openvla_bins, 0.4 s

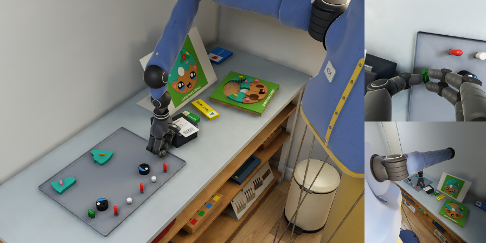R -83 121 1823, -1 79 62, -56 51 -66, 7, tips 0 -17 159, 15 14 160, -15 12 160. Camera 1276, 1 -78 -63

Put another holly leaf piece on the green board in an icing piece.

129 120 121 128 128 128 0 128 128 128 128 128 128 128 128 128
